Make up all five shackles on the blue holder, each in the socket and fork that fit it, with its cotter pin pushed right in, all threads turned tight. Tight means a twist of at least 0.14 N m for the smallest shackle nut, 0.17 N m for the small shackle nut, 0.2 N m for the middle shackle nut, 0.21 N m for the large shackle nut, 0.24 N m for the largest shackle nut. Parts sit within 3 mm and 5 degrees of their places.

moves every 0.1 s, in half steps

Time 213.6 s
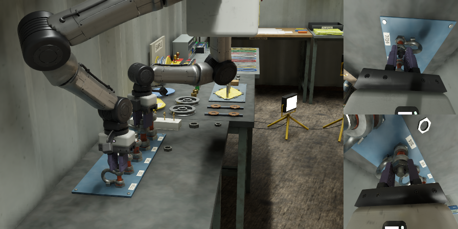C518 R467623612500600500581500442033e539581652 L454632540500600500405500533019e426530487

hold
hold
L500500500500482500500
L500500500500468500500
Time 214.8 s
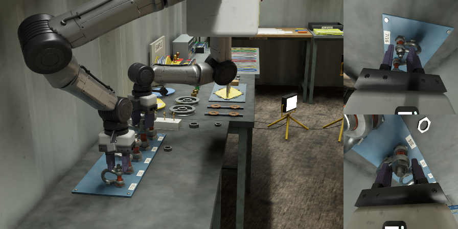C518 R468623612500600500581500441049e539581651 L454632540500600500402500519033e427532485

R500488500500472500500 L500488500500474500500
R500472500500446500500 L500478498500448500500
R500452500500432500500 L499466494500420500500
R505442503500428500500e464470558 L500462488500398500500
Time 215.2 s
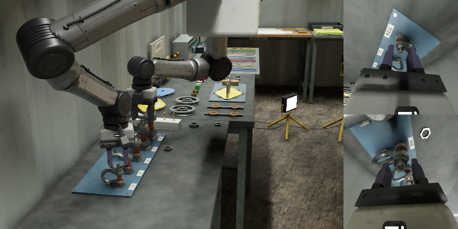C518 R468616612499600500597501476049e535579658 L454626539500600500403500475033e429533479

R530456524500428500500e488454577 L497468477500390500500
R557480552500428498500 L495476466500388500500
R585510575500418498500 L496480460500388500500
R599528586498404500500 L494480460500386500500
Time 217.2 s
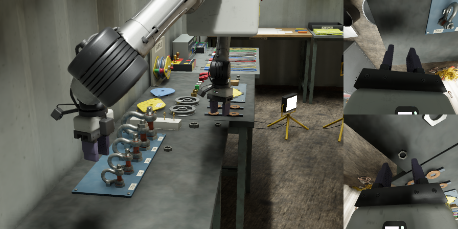C518 R542634676500600500426500567049e552512705 L447604499500600500546500589033e470533425

L496490481500444500500
L496494489500464500500
L499498494500482500500
L500500498
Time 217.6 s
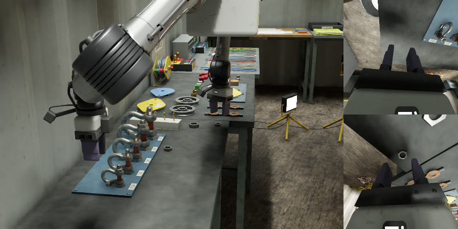C518 R542634676500600500426500567049e552512705 L447603496500600500517500598033e472531423

hold
hold
R496522501500498500500
R491544502500494500500
R492550500
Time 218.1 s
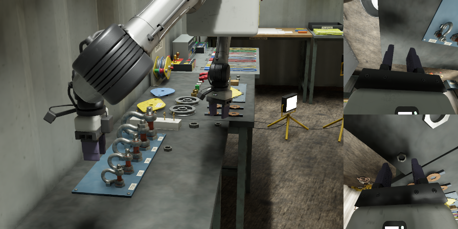C518 R541638676500600500425500566049e552516704 L447603496500600500518500598033e472531423

R498544502
R500534502
R500524500
R500512500
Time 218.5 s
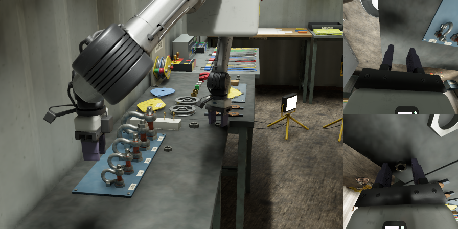C518 R540646676500600500424500565049e553523702 L447603496500600500518500598033e472531423

R500504500
hold
R500500500500498500460
R500500500500498500460
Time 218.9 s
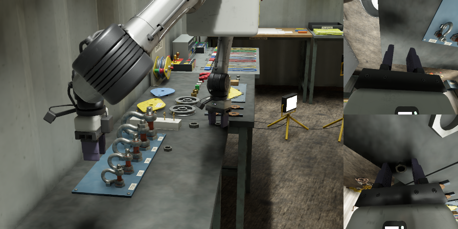C518 R541646676500600500424500565049e553524702 L447603496500600500518500598033e472531423

R500500500500500500460
hold
hold
R500500500500500500460
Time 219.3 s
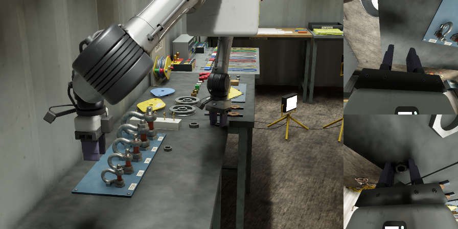C518 R541646676500600500424500565032e553524702 L447603496500600500518500598033e472531423

hold
hold
hold
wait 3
R487480483
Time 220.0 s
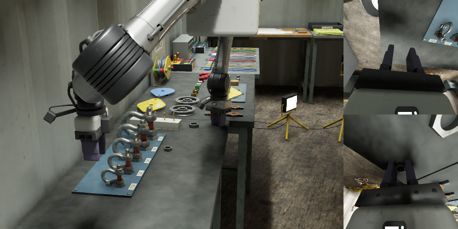C518 R541646676500600500424500565023e553524702 L447603496500600500518500598033e472531423

R471462461500502500500
R449458430500504500500
R432466404500506500500
R423470388500506500500
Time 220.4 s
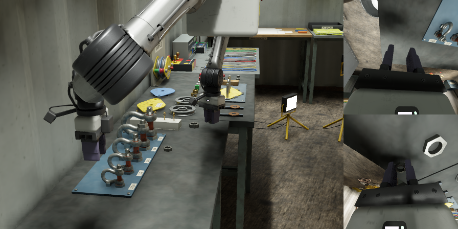C518 R533639666500600500425500566023e552524702 L447603496500600500518500598033e472531423

R421470388500506500500e481560482
R420468390500506500500
R420468390500506502500
R421468388498506502500
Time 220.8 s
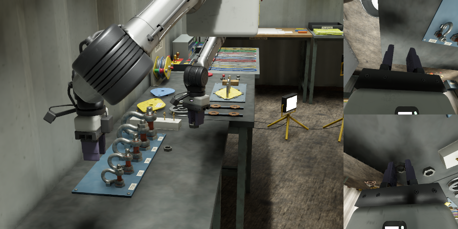C518 R514632640500600500429500570023e548538697 L447603496500600500518500598033e472531423

R420470390498506500500
R420470392500506500500
R422470390500506500500
R423468388500508500500
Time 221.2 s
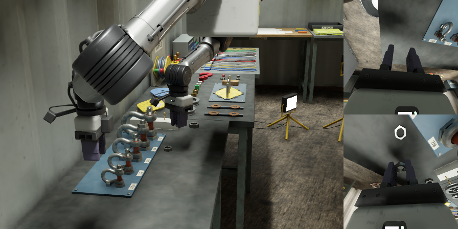C518 R497625616500600500432500573023e539559684 L447603496500600500518500598033e472531423

R420468390500508500500
R420468390500506500500
R420470390500506500500e413562396
R420468390500506500500
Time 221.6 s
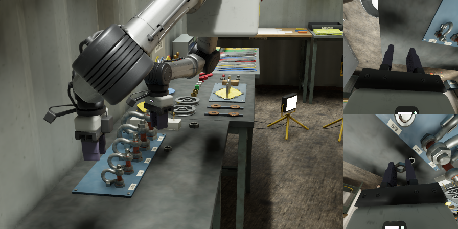C518 R480619593500600500436500577023e522575663 L447603496500600500518500598033e472531423

R420468390500506500500
R422470392500506502500
R427478397500506502500
R445506421500504500500
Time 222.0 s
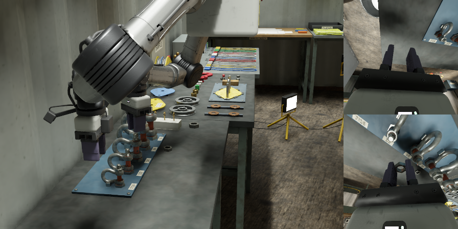C518 R464613570500600500439500579023e505581639 L447603496500600500518500598033e472531423

R464536448
R482550476
R495548493
R502530502
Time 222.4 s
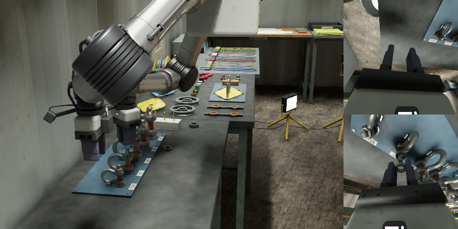C518 R459620563500600500440500580023e502582632 L447603496500600500518500598033e472531423

hold
R500500502500502500500
hold
hold
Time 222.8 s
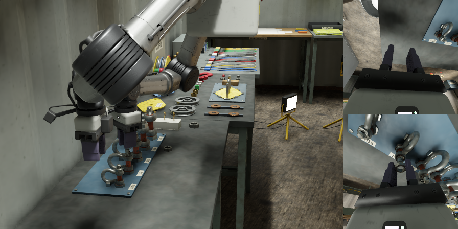C518 R459622563500600500441500580023e502582632 L447603496500600500518500598033e472531423

R500500500
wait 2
R500506498
R500514498
R500518498
R500520500
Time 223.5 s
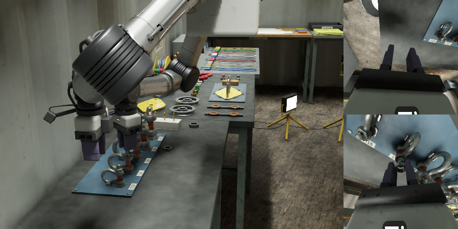C518 R459625563500600500440500580023e503582632 L447603496500600500518500598033e472531423

R500518500
R500516500500506500500
R500510500500536500500
R500504500500570500500
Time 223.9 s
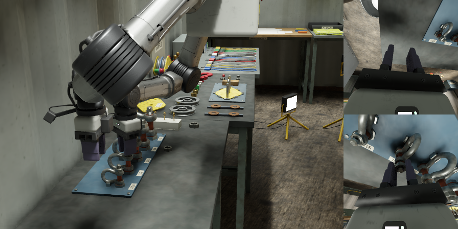C518 R459628563500600500449500586023e505583630 L447603496500600500518500598033e472531423

R500500498500598502500
R500500498500610500500e557520452
R500500498500602500500
R500500500500582500500
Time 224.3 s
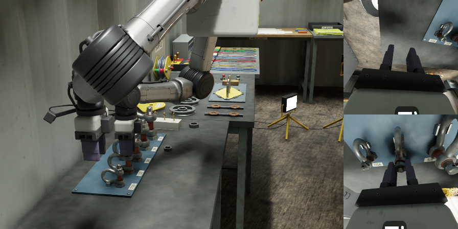C518 R459628563500600500520500598023e516587621 L447603496500600500518500598033e472531423

R502500500500548500500
hold
hold
hold
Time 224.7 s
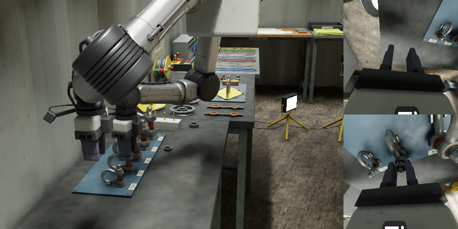C518 R459628563500600500540500592023e519588617 L447603496500600500518500598033e472531423

R500500500500500500515
hold
hold
hold
hold
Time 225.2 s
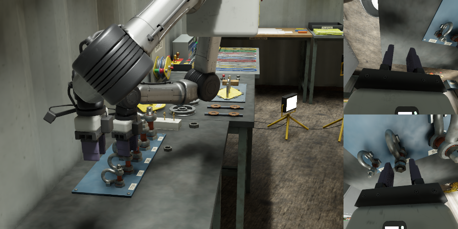C518 R459628563500600500540500592038e519588617 L447603496500600500518500598033e472531423

hold
R500484500
R502456500
R506434511500496500526
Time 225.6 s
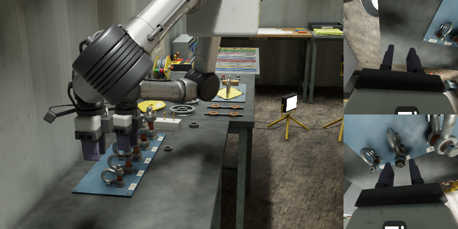C518 R459622563500600499540501592038e519588617 L447603496500600500518500598033e472531423

R514428531500492500500
R529444559500484500500e511496557
R544474586502476498500e528494592
R556500605502472498500e546486614
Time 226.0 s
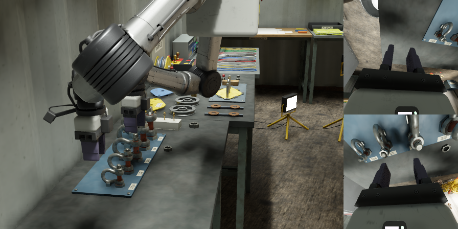C518 R466613577500600500527500596061e522587628 L447603496500600500518500598033e472531423

R560514614500470498500
R561518619500468500500
R559518620500468500500
R561516619500468500500
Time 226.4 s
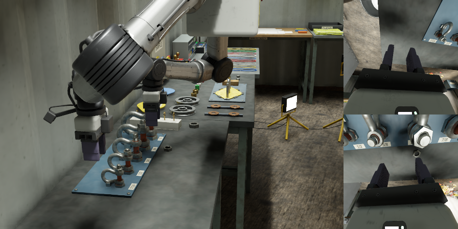C518 R477616598500600500507500600064e535580655 L447603496500600500518500598033e472531423

R560516616500468500500
R561518619500468498500
R559518618500468498500
R559516618500468500500
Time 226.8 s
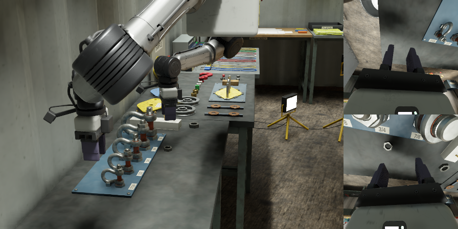C518 R492620626500600500480500598064e548561680 L447603496500600500518500598033e472531423

R562516617500468500500
R560516616500468500500
R559516618500468500500
R559516618500470500500
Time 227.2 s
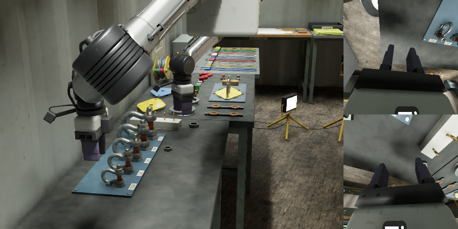C518 R505623651500600500458500591064e554535697 L447603496500600500518500598033e472531423

R560516616500470500500
R554522607500470500500
R545530589500476500500
R531538557500484500500
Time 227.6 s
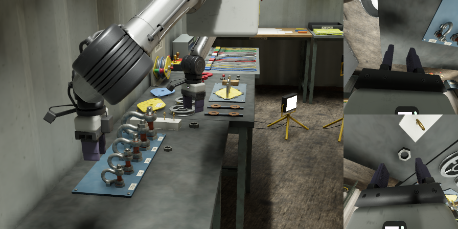C518 R515629672500600499441500581064e552517704 L447603496500600500518500598033e472531423

R513540525
R503532505
hold
hold
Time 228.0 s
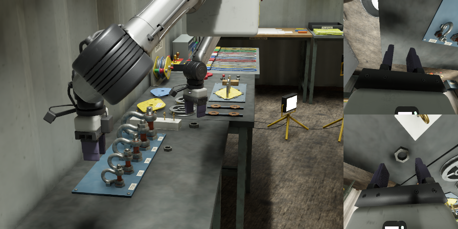C518 R516634674500600499440500580064e553520703 L447603496500600500518500598033e472531423

R498500500
hold
hold
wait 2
R498522502500502500500
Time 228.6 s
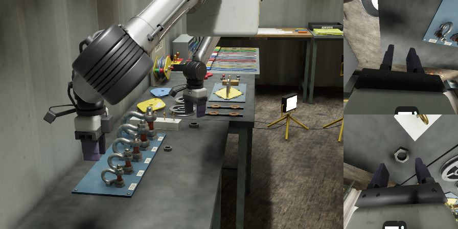C518 R516634674500600500440500580064e553521703 L447603496500600500518500598033e472531423

R496544501
R496552499500502500500
R496546501
R498534502
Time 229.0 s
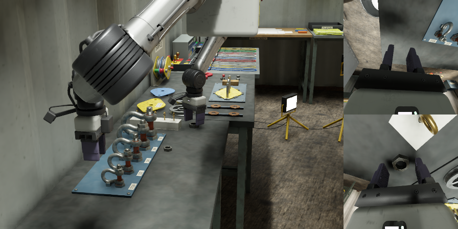C518 R515643674500600500441500581064e555530699 L447603496500600500518500598033e472531423

R500524500
R500512500
R500504500
hold
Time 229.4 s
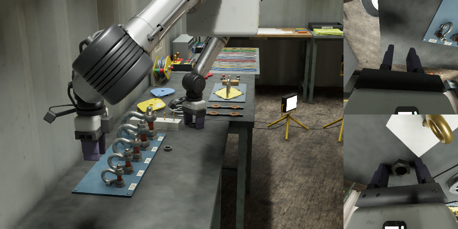C518 R515647674500600500441500581064e555533698 L447603496500600500518500598033e472531423

R500500502500500500460
R500500500500500500460
R500500500500500500460
hold
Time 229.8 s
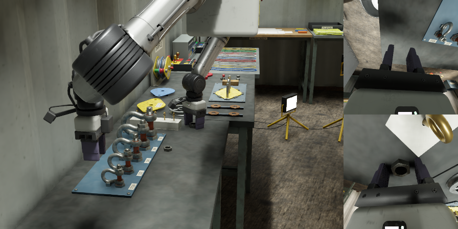C518 R515647674500600500441500581058e555533698 L447603496500600500518500598033e472531423

R500500500500500500460
R500500500500500500460
R500500500500500500460
hold
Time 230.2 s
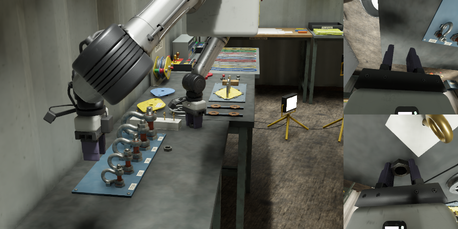C518 R515647674500600500441500581038e555533698 L447603496500600500518500598033e472531423

hold
hold
R500468500 L503504517500488500508
R498436500500496500500 L507508536500472500500
R490416498500480500500 L512518572500446500500
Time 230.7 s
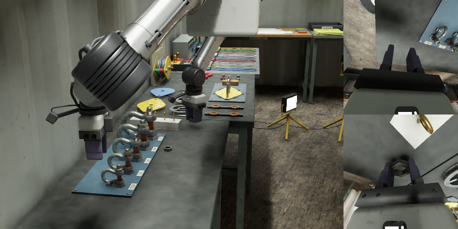C518 R515640674500600500440500580038e554527701 L447604500500600500508500600033e471534425

R485416485500458500500 L517526595500422500500e476586569
R472432476500432500500 L521532615500408500500
R464454468500410500500 L522532623500402500500
R457468463500396500500 L523532625500398500500
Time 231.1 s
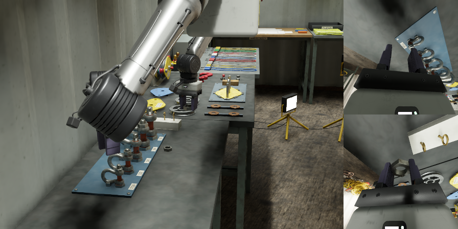C518 R509625668500600500407500536038e550518705 L452611526500600500441500580041e468555443

R457474463500390500500 L521532625500398502500
R455476462498388500500 L522532623500398502500e532592625
R455474462498388500500 L523532619500402500500e540578625
R455474462500388500500 L520528604500414500500e549564612
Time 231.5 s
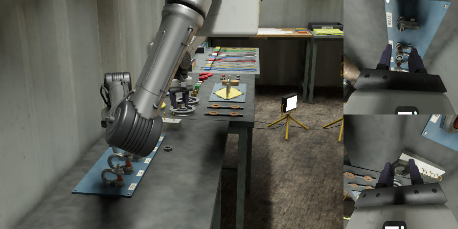C518 R499620661500600500410500457038e546522704 L457617551500600500402500521041e474575469

R455474460500388500500 L517522587500430500500e567558601
R455474460500388500500 L511514557500452502500e569544580
R457474463500388500500 L507510534502470500500e559528553
R455474460500388502500 L501506515502486500500e534512525
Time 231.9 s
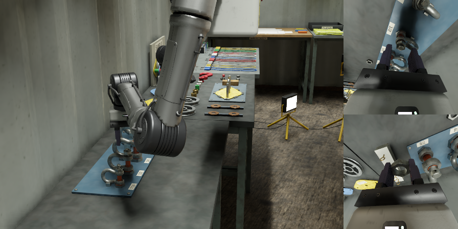C518 R491615653500600500460501408038e541527703 L459620562500600500400500490041e487585486

R455476460500388500500
R455474462500388500500 L498498500500500502500
R456476465498394500500
R468482475500422500500
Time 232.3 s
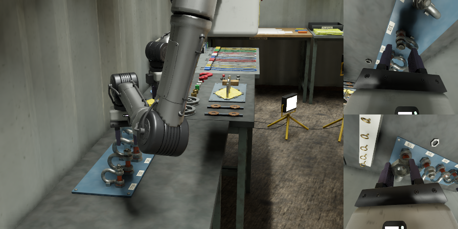C518 R481609645500600500546500411038e533533701 L459620563500600500401500488041e489585487

R482490486500456500500
R492494490500474500500
R491494492500476500500
R491494492500476500500
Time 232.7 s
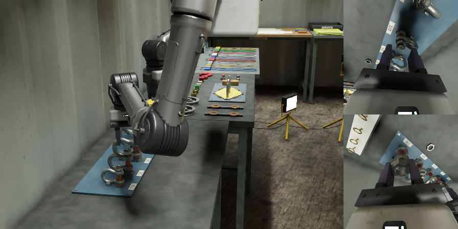C518 R478608642500600500564500423038e530534700 L459620562500600500401500488041e489585487

R491494492500476500500
R489494492500478500500e475492503
R490494490500478500500e455472509
R489494492500476500500e440456512
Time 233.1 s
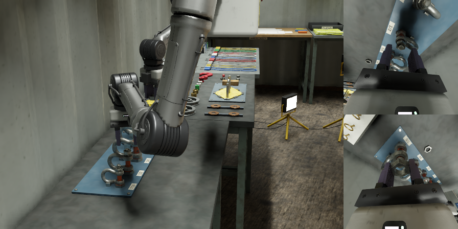C518 R476607641500600500574500433038e524532701 L459620562500600500401500488041e489585487

R489496492498476500500e433448509
R489502492498476500500e427446506
R491504492500476500500e423448498
R491504494500476500500e424450493
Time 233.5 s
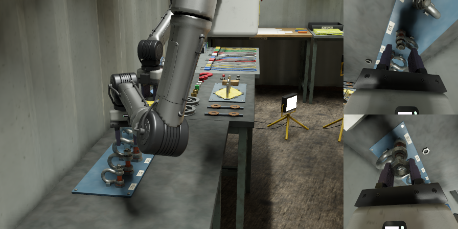C518 R474607639499600500586500449038e509521702 L459620562500600500401500488041e489585487

R491504492500476498500e425454487
R491508494500478498500e432462484
R495520497500486500500e454484484
R498528500500492500500
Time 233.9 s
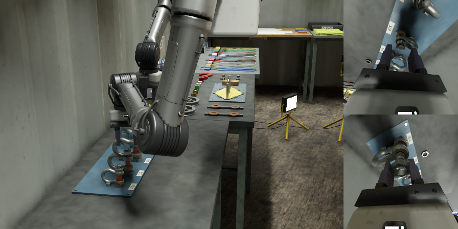C518 R472610638500600500592500461038e496514699 L459620562500600500401500488041e489585487

R502520500
L500502500
R500500500
hold
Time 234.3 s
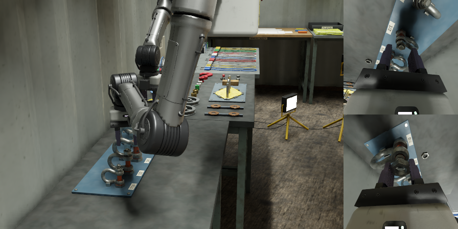C518 R473612638500600500593500462038e495515698 L459620563500600500401500488041e489585487

hold
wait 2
R498506500 L500510500
R496512501 L500522498e518506504
R498518500 L500528498e525508507
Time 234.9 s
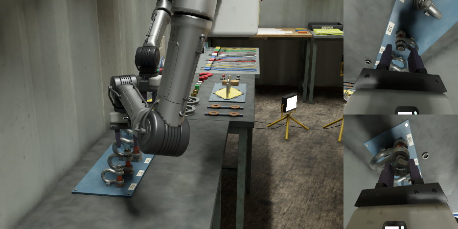C518 R472613638500600500593500462038e494516698 L459623562500600500401500488041e490586488

R500520500 L500528500e525506509
R500518500 L498524500e521504508
R498514500 L500518500e519504508
R500510500 L502510500
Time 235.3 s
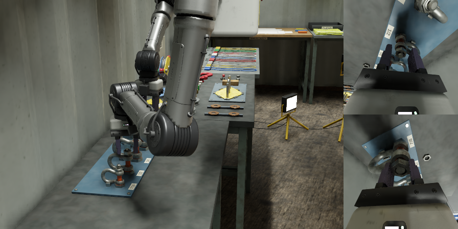C518 R472617638500600500593500462038e493518697 L459628562500600500401500488041e495587489

hold
hold
L500500500500500500460
hold
hold
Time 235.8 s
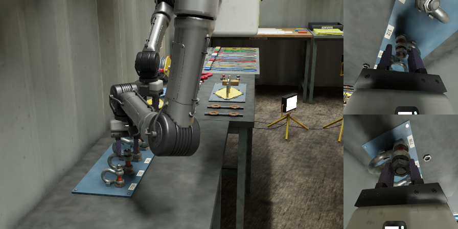C518 R472617638500600500593500462038e493518697 L459628562500600500401500488036e495587489

hold
hold
L500500498
hold
hold
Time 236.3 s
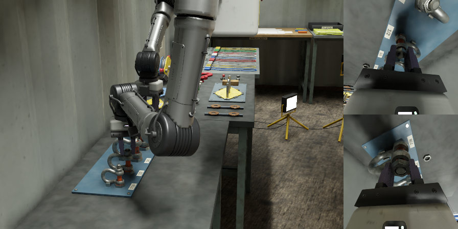C518 R472617638500600500593500462038e493518697 L459628562500600500401500488023e495587489

R500502500500536500500 L500500500500536500500
R498502502500574500500 L500500500500574500500
R498502502500602500500 L500500500500600500500e430480471
R500502502500614500500 L500500500500612500500
